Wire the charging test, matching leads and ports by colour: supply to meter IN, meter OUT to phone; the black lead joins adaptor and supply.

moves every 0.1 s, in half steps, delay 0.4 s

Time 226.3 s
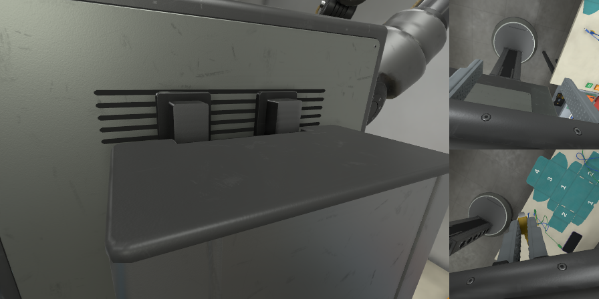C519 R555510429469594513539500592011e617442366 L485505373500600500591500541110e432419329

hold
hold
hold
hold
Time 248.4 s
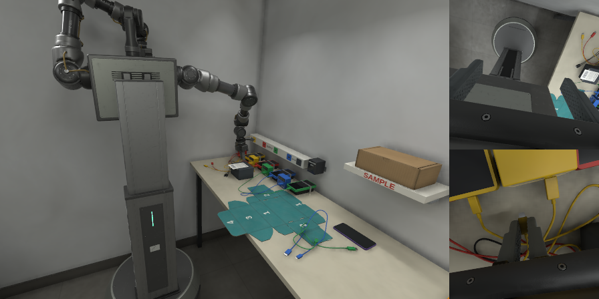C519 R537651641516598508542500409011e536532600 L386505584500600500590500543110e333418540

R530504505500500498500
R523500507
R519500508502500496500
R515500508
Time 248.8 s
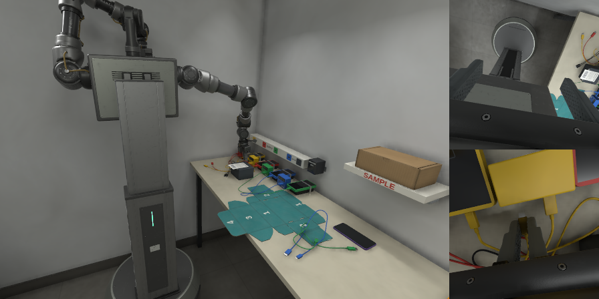C519 R543653642516598507542500409011e535534600 L386505584500600500590500543110e333418540

R515500508
hold
hold
hold
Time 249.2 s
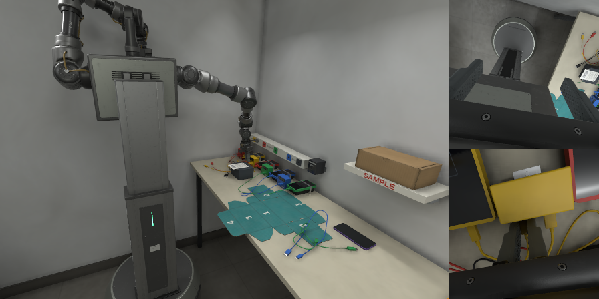C519 R546653643517598508542500409011e535535600 L386505584500600500590500543110e333418540

hold
hold
R515500508
R517500508
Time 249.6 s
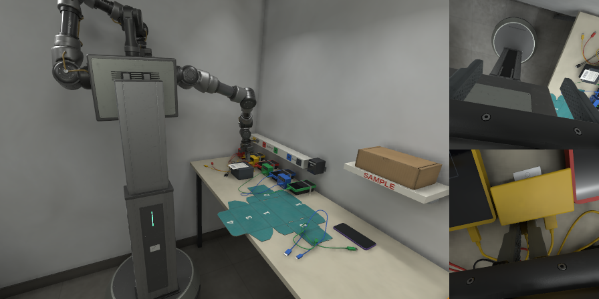C519 R547653643516598508542500409011e535536600 L386505584500600500590500543110e333418540

R519500510503500494500
R521500510
hold
R521500510
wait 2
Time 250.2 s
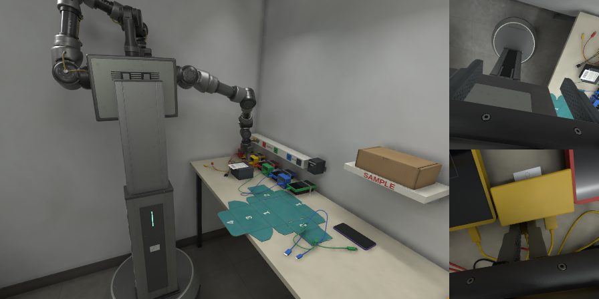C519 R547653643516598508542500409011e535536600 L386505584500600500590500543110e333418540

R517500508
R513500508502500496500
R509500505
hold
R513500506
R521500508501500494500
